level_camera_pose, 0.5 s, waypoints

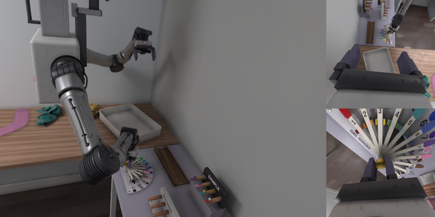R -79 756 843, 0 100 0, 99 0 -12, 23. L -61 308 1251, 26 60 -76, -95 4 -30, 94. Base. Camera 1614, 6 45 89, 99 -14 0
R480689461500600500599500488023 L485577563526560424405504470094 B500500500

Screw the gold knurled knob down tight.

R481689461500600500529500404000
